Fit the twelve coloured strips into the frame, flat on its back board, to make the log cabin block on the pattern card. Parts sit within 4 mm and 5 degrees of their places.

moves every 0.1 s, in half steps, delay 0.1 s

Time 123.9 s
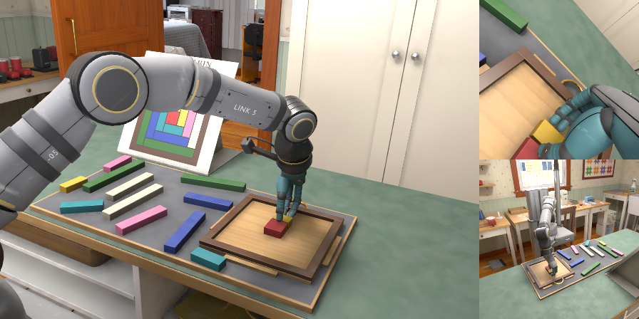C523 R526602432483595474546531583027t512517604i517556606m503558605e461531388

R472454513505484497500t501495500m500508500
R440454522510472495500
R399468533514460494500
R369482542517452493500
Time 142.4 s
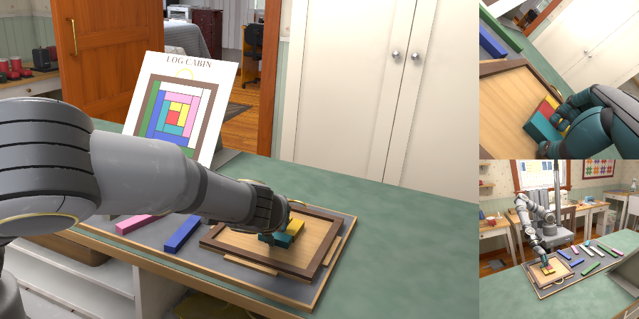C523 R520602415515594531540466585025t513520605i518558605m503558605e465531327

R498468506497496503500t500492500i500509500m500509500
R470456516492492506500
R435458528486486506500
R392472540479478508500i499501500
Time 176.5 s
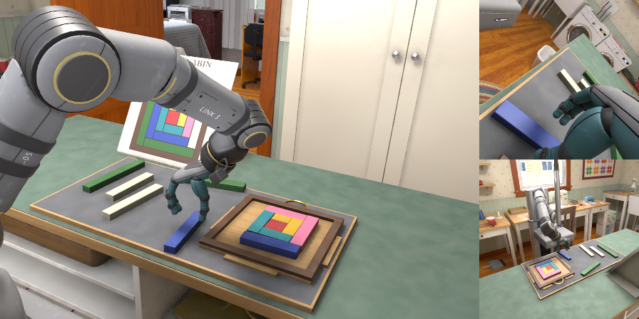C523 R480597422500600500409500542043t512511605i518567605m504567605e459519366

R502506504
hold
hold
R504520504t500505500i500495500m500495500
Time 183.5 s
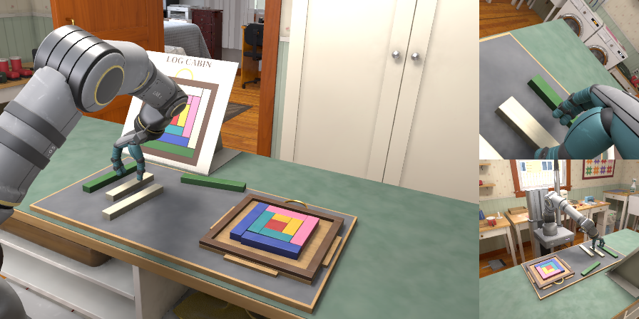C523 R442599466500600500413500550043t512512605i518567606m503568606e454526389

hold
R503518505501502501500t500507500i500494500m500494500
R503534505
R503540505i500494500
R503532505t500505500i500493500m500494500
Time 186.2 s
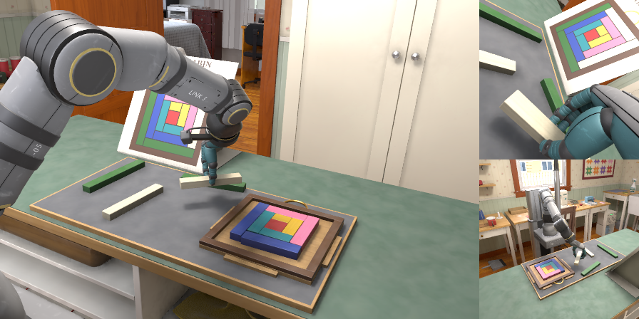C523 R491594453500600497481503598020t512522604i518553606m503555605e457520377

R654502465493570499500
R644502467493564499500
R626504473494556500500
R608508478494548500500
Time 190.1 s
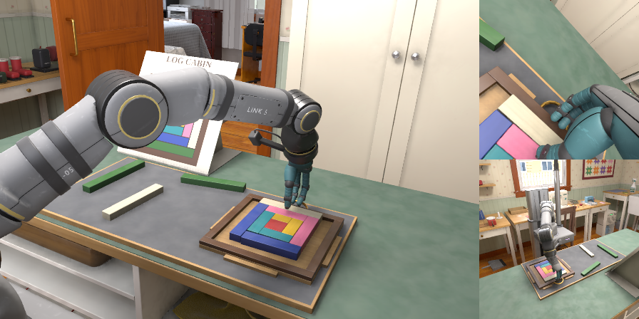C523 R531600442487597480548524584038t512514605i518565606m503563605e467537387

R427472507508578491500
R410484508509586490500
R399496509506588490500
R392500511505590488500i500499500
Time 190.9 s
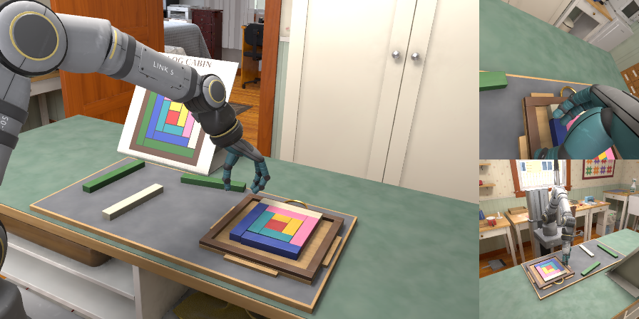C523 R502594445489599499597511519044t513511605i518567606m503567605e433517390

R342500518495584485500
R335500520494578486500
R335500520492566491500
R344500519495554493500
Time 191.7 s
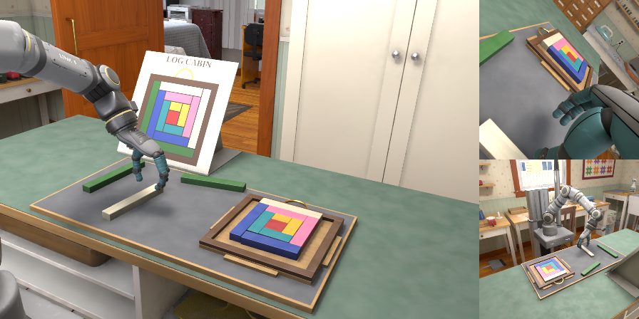C523 R455594449500600501586501450043t513511605i518567606m503567605e409521395

R476528508
hold
R500508506
hold
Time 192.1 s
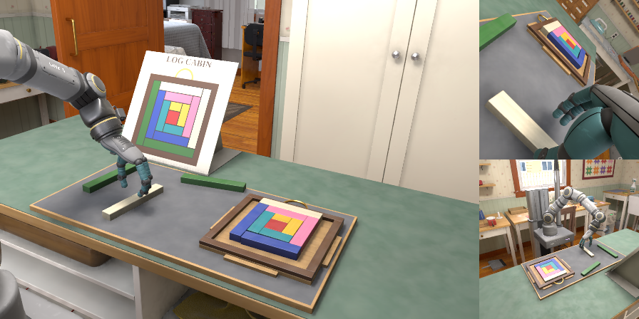C523 R448599449500600500584500446043t513511605i518567606m503567605e406523397

hold
hold
R503518505t500505500i500495500m500495500
R502534507500502500500
R502540507t500505500i500495500m500495500
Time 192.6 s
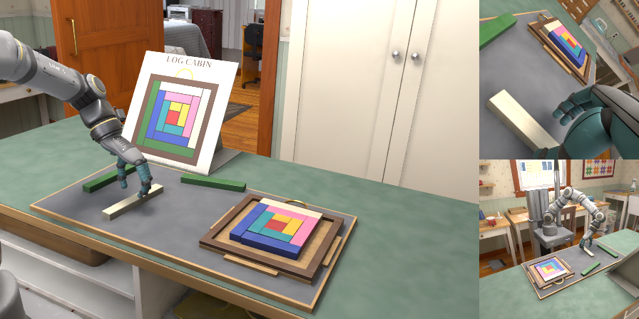C523 R448599450500600500584500446042t513512605i518566606m503567605e406523397

R502532507t500505500i500494500m500495500
R503520505t500504500i500494500m500495500
Rt500504500i500494500m500495500
Rt500504500i500494500m500495500
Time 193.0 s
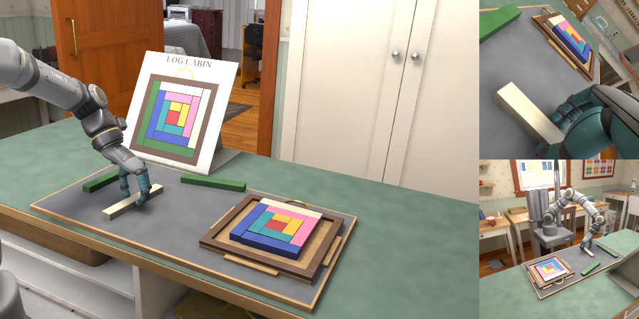C523 R448605450500600500584500445029t513518605i518559606m503560605e406525399

R502502504t500505500i500494500m500495500
Rt500505500i500494500m500495500
Rt499500500i500499500m500495500
Rt500504499i499496499m500499500
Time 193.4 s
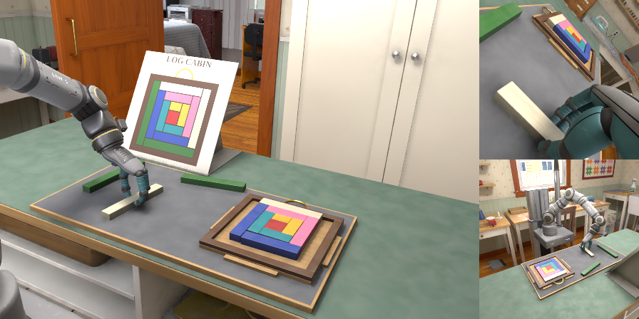C523 R448605450500600500584500445021t513521605i518554606m503555605e406526399

R503498505t500508498i499494498m500499499
R503480505t501509498
R507460504t500510498i500493498m500497499
R531440495501498501500
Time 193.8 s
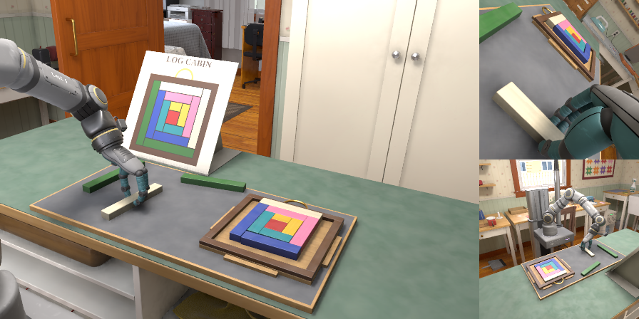C523 R448604450500600500584500445020t513521605i517553606m503554605e406525399

R563434484t501509498
R606450468500496500500
R638472456500496500500
R657492450500496500500
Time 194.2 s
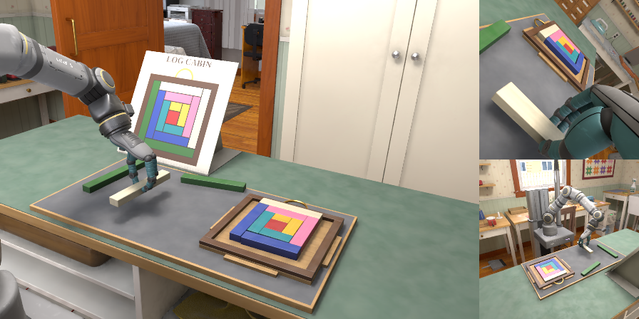C523 R455595447499600501584501446020t513521605i518553606m503554606e409521395

R664498448501496501500
R665500446501496501500
R667500445501494501500
R667500445503494503500
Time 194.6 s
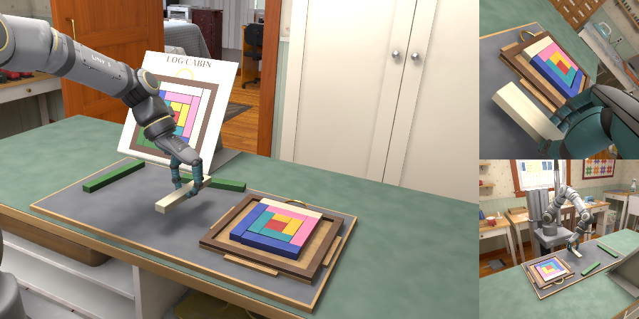C523 R480594438498600501586502448020t513521605i518553606m503554606e418519394

R667500445503494503500
R670498445503496503500
R668498446503496503500
R664498448503494503500
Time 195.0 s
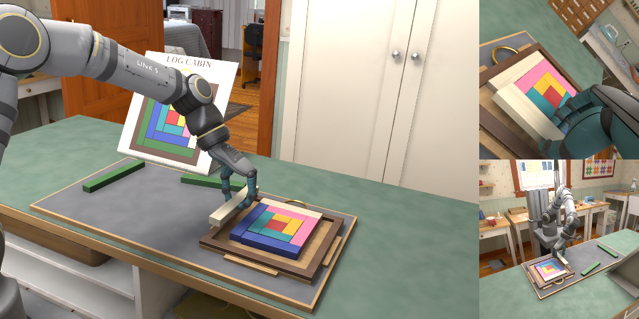C523 R506594429496600502587505451020t513521605i518553606m503554606e429521396

R654500450504494504500
R635502457
R615506463503496503500
R588514476
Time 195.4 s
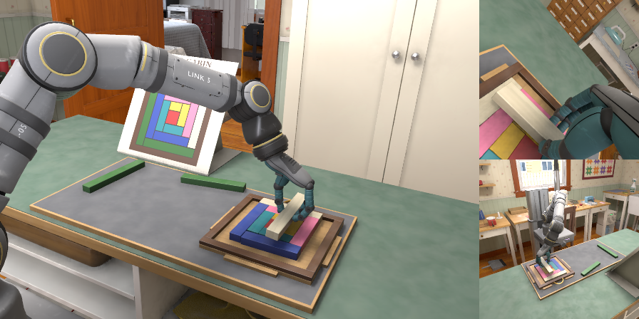C523 R530594420493600504588508453020t513521605i518553606m503554606e445526396

R561520485501498501500
R537518495
hold
hold
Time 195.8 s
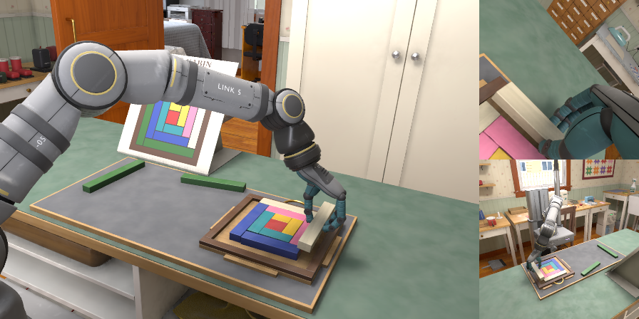C523 R541596416492600504589509455020t513521605i518553606m503554606e453532396

R506502505500500500500
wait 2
R507512504
R507520504
R507524504
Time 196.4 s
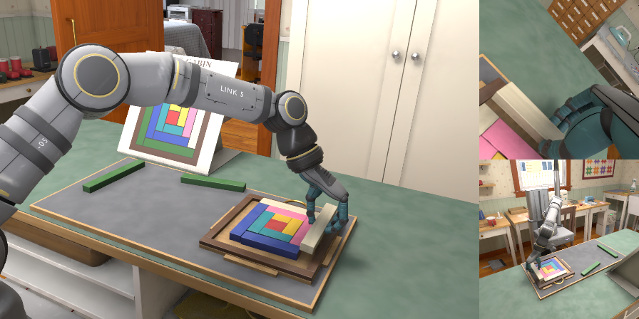C523 R541597416492600505589510455020t513521605i518553606m503554606e454532396

R506520505
R502514507500500503500
R498510509502500507500
R499508507506500514500
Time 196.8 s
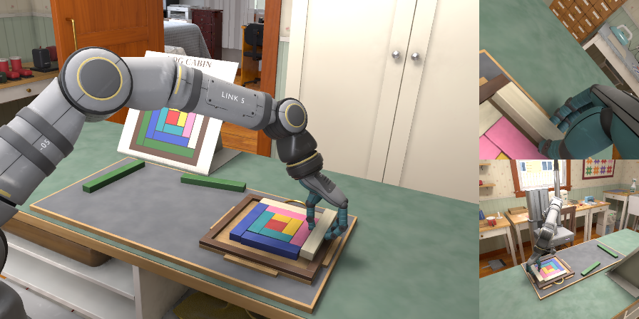C523 R542600416491600505589510455020t513521605i518553606m503554606e454533396

R504508504510500519500
R512510505510500519500
R514510505508500518500
hold
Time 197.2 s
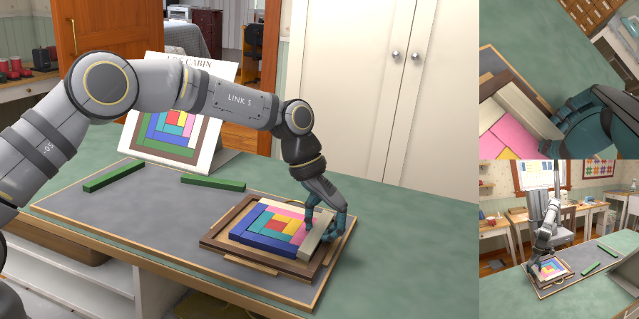C523 R541601417483598509587519455020t513521605i518553606m503554606e457534394

hold
hold
R506504505501500501500
hold
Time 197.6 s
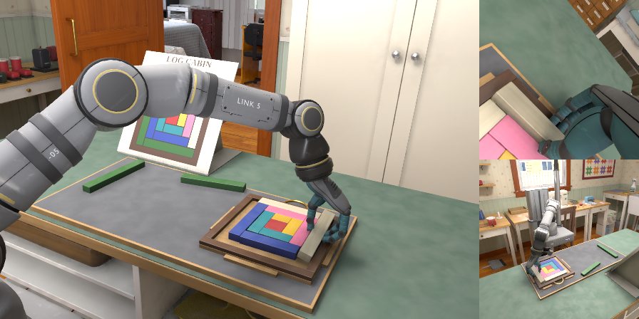C523 R541602417478597511586524456019t513521605i518552606m503554606e460536393

hold
hold
Rt501505499i500497499m500498499
R507502504t500499500i500499500m500499500
Ri500501500m500501500
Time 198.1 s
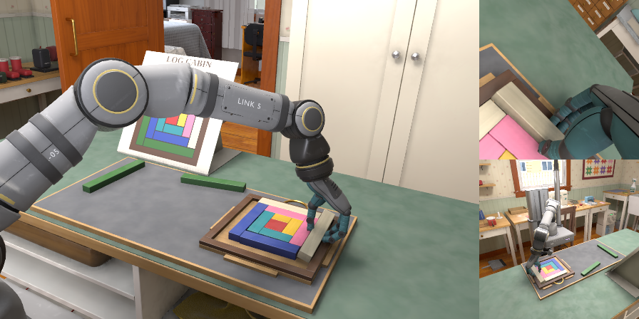C523 R541602417478597511586525456020t513521605i518552606m503553606e460536393

Rt500499500i500502500m500502500
Rt500499500i500503500m500503500
R507500504t500498500i500504500m500504500
R507486504499500499500t500492500i500513500m500510500
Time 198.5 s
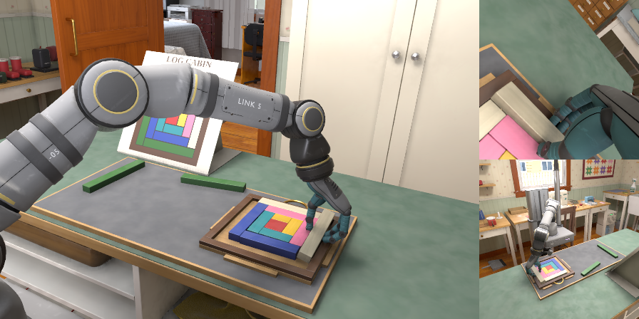C523 R542602417478597512586525456023t513518605i518553605m503555605e460536393

R503470508499494499500t500491500i500518500m500513500
R485456526497476495500t500494500i500514500m500510500
R462456549495456490500t500498500i500505500m500505500
R439468574495438485500i500499500
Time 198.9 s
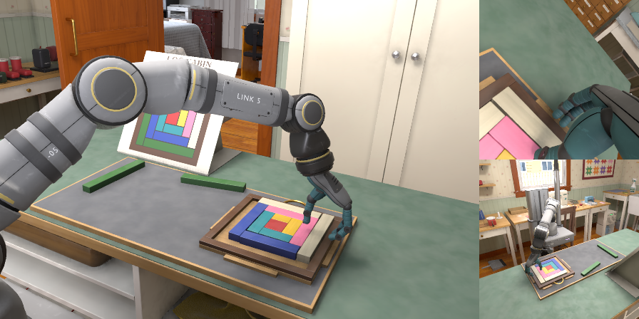C523 R541598418478597510588524459044t513511605i518569606m503567606e459534393

R426482589495426482500i500497500
R417494597497422482500
R413498602499418483500
R413502602502420486500
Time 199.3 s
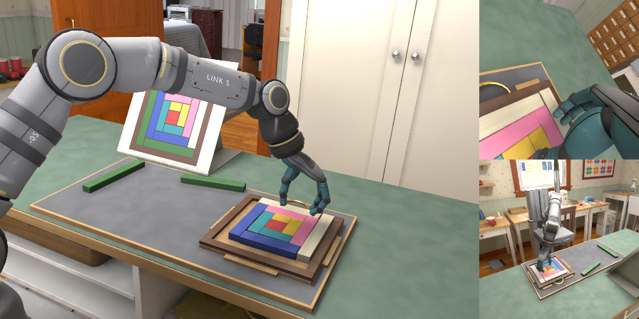C523 R530594429485599501599515493044t513511605i518567606m503568606e449525392

R413502602503418487500
R413502602505418488500
R411500600505418491500
R411500600507418493500
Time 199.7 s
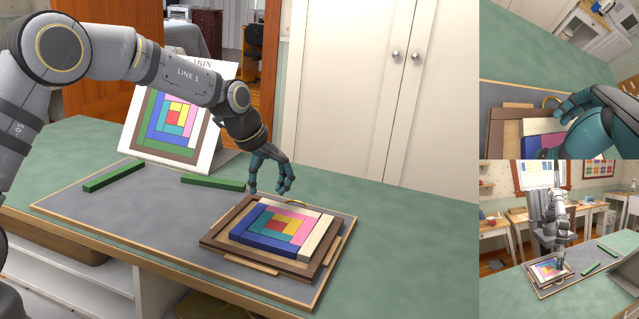C523 R516594445494600497593507537044t513511605i518567606m503568606e443520390

R414500600505420494500
R415502599505420497500
R418504598504422498500
R427512588504428498500
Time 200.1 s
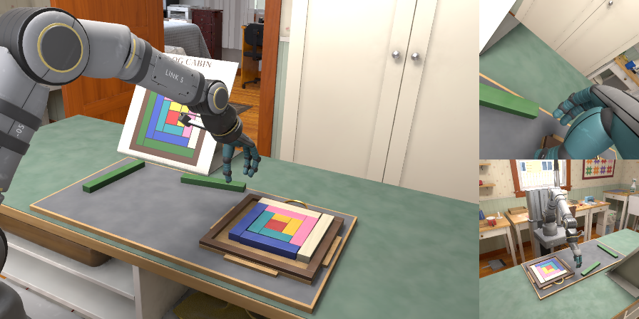C523 R501594460499600498567502574044t513511605i518567606m503568606e443519388

R439518574504438501500
R459528555504452501500
R477532535503464503500
R490526520501478501500
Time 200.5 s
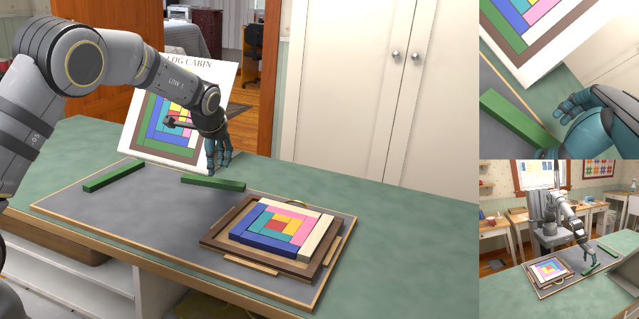C523 R490596473501600500536500593044t513511605i518567606m503568606e449522389

hold
R502506507
hold
hold
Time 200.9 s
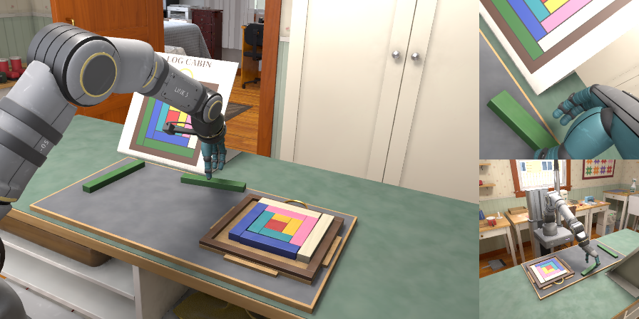C523 R488599474501600500527500596044t513511605i518567606m503568606e452525389

R503522505t500504500i500495500m501495500
R503538505
R503544505t500504500i500495500m500495500
R503536505t500505500i500494500m500494500
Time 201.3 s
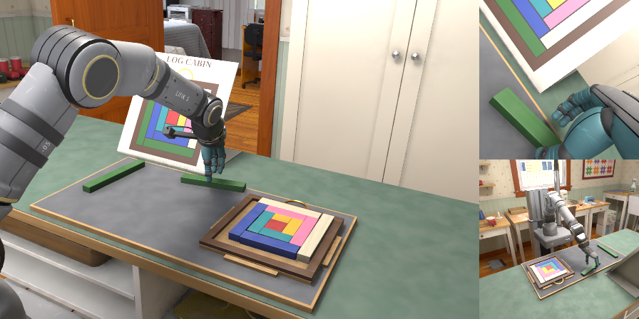C523 R489602475500600500527500596037t513514605i518563606m504564606e452525389

Rt500505500i500494500m500495500
Rt500505500i500494500m500494500
Rt500506500i500494500m500494500
Rt500506500i500494500m500494500
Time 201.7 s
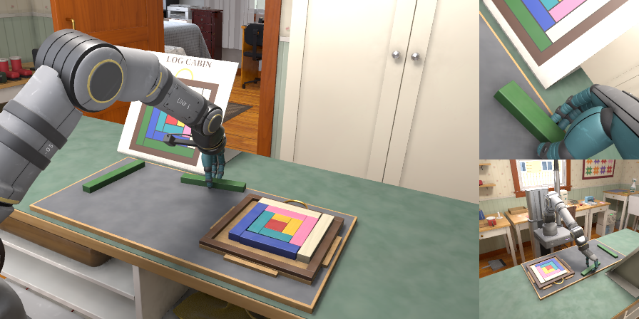C523 R488605475500600500527500596026t513519605i518557606m503558606e453527390

Rt500506500i500494500m500494500
Rt500502499i500498499m500499499
Rt500506498i500496498m500498499
R504500504t501509497i500495498
R506484505m500498499
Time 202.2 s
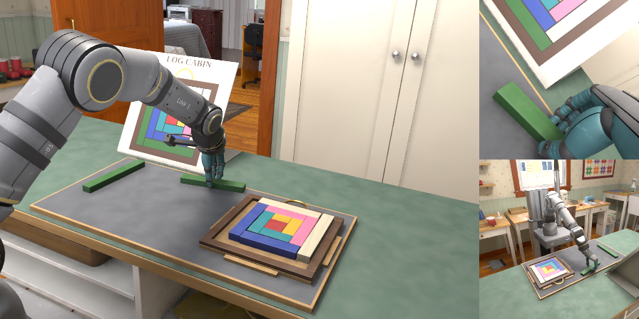C523 R488605474500600500527500596020t513521605i518554605m503554605e453527390

R506464502m500497499
R510444485500502503500i499494499
R519434461501504501500
R534446423501508501500
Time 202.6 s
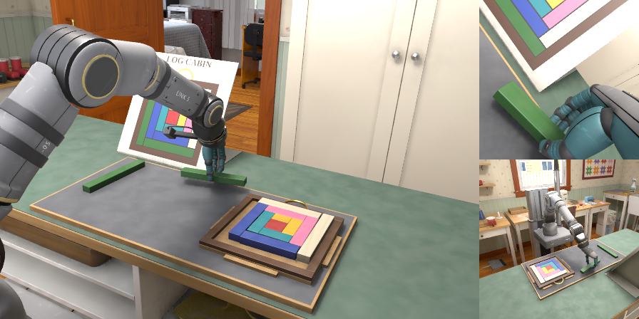C523 R489599473500600500528500596020t513522604i518554606m503554605e453525389

R545466393500510500500
R553486371500512500500
R556496362503510500500
R558500359503510500500
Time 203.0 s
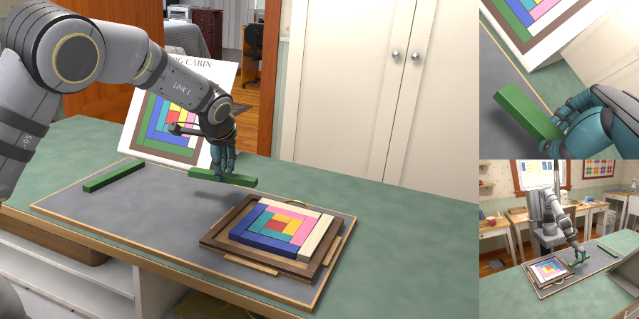C523 R496593456500600501533499594020t513522604i518554606m503554605e451517378

R560502358504510498500
R560502358504512498500
R558502359504512498500
R554502364504512498500
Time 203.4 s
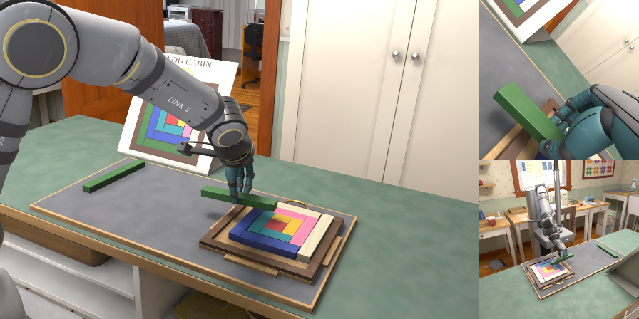C523 R504593432502600504538495592020t513522604i518554606m503554605e449512364

R551504374504510498500
R543506391505508497500
R537510410504506498500
R529516435504506498500
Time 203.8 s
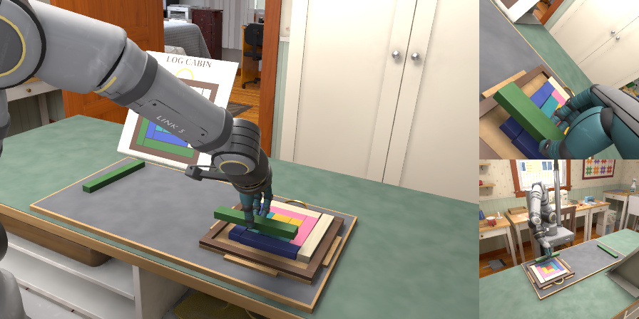C523 R511594412504600507543492590020t513522604i518554606m503554605e446510355

R520520456
R514518478
R508512491500502500500
R506506500
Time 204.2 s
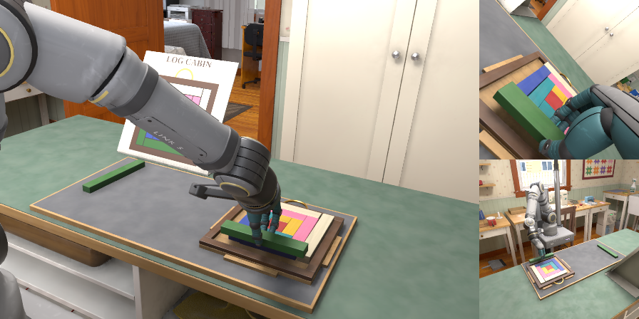C523 R514596404504600509545490589020t513522604i518554606m503554605e447510352

hold
hold
R504512501502496504500t500507499i500494498
R504522498505494507500
R505526497
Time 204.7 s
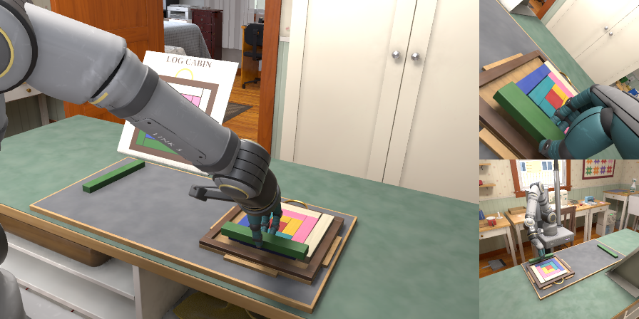C523 R514597404504599509545490589020t513522604i518554606m503554605e447510352

R506522500
R509514508503498500500
R511510515507498498500
R509508514514498494500
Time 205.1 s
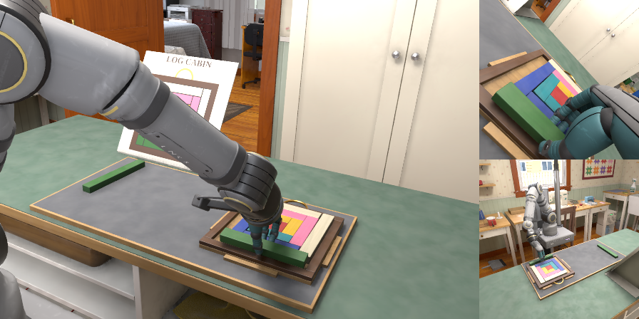C523 R514600404502599511543489589020t512521605i518553605m503554605e450512351

R506510505518500492500
R504510498519500490500
R504510496518500492500
R505508497
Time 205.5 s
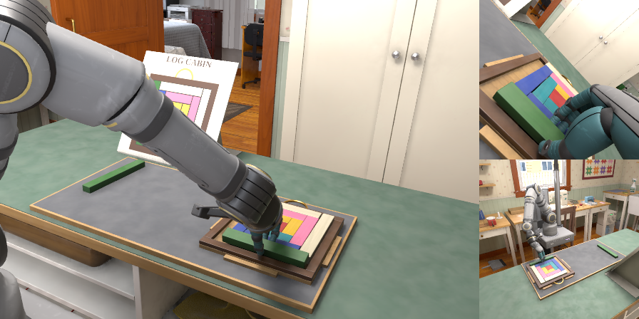C523 R515601405506598520542480588020t513521605i518553605m503553605e452513348

R507506498505500497500
hold
hold
hold
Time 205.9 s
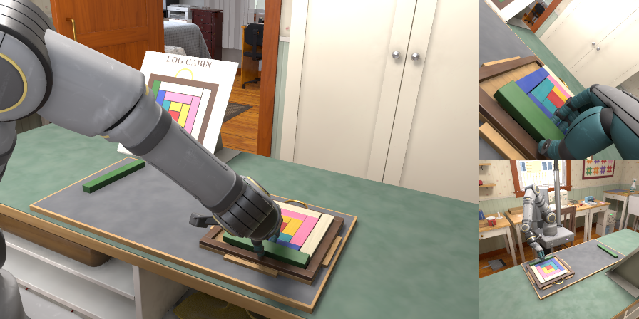C523 R515601405508597524542474587020t514521605i518553605m503553605e453514345

R504506501t499506499i500496499m500499500
Rt500502500i500499500
Rt500499500i500501500m500501500
Rt500498500i500501500m500501500
R504504501t500497500i500502500m500502500
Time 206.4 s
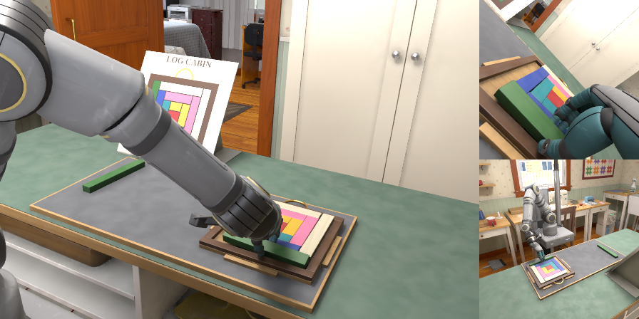C523 R515601404508597524542474587021t514521605i518554606m503554606e453514345

R504502501t500496500i500502500m500502500
R503486503499498501500t499492500i500507499m500507499
R499468507499494501500t499486500i500511500m500511500
R476458527493482502500t499489500i500510500m500510500
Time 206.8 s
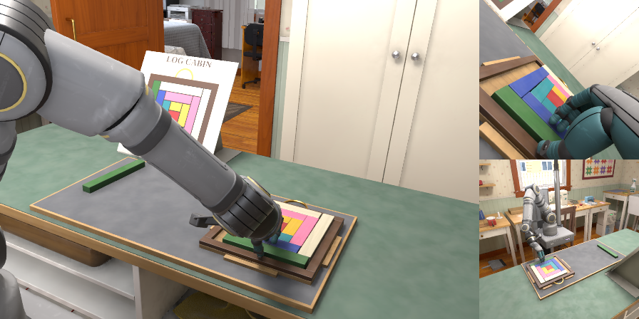C523 R515601404508597524542474587026t514518605i518557606m503557606e452514346

R449458554490468502500t499496500
R417472584486454504500t500501500
R397486604483446504500
R382498615482440503500t500502500
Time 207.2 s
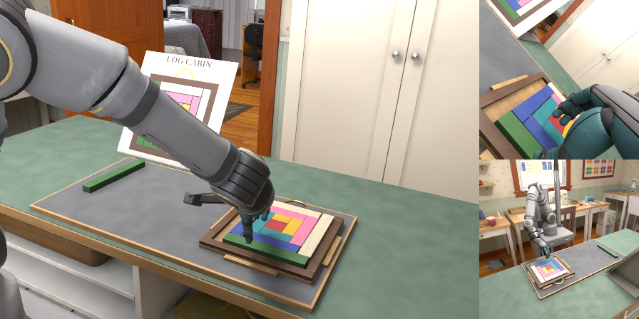C523 R508594411505598521529478593045t513510605i518567606m503567606e447511350

R378502619483438501500
R376502622484438500500
R376500622486438498500
R373500622489438498500
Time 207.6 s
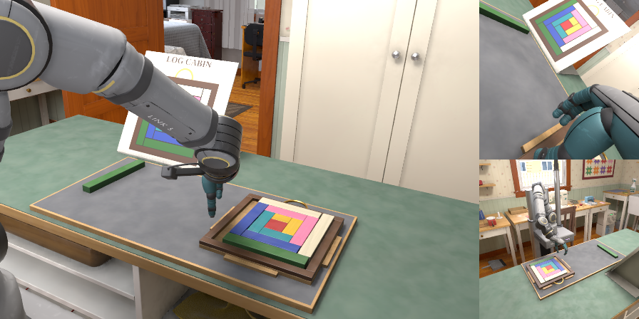C523 R489594428499599512497488599043t513511605i518567606m503567606e447510356

R374500621490438496500
R374500621493438496500
R371500621493438496500
R371498621496438496500
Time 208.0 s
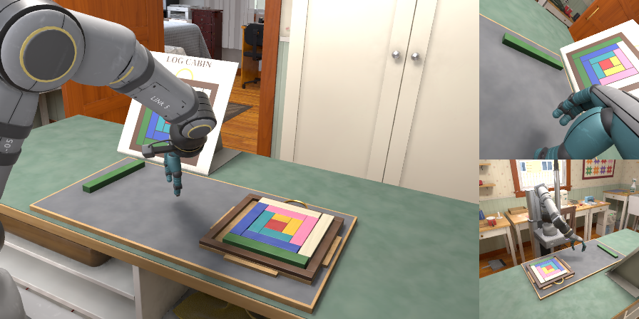C523 R468594447498600505464495593043t513511605i518567606m503567606e451513365

R371498621496438496500
R377498615497440497500
R383502610499444499500
R398508597500450500500
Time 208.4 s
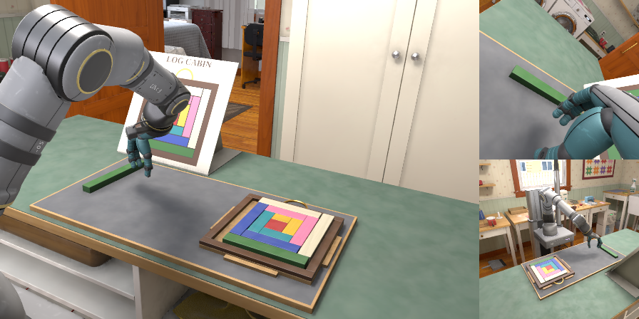C523 R447594465499600500434499575043t513511605i518567606m503567606e454520381

R416518583503458500500
R444528560503468500500
R467534540503476500500
R486526522
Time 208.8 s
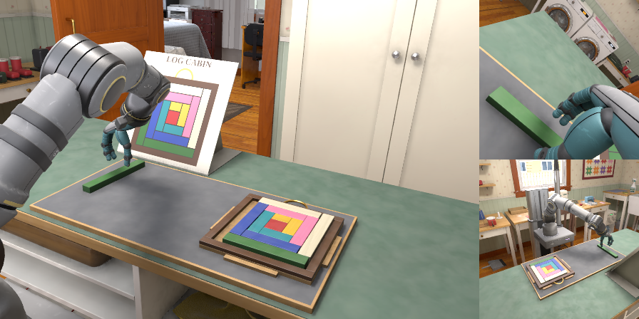C523 R432596478500600500417500556043t513511605i518567606m503567606e453531395

hold
R501506508
hold
hold
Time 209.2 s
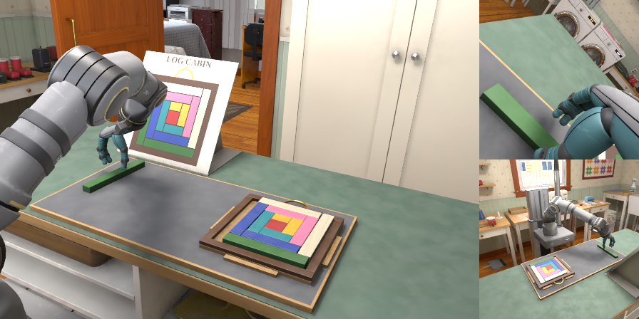C523 R430599480500600500414500551043t513511605i518567606m503567606e452534398

hold
R502518507499500501500t500505500i500495500m500494500
R502534507
R502540507t500505500i500495500
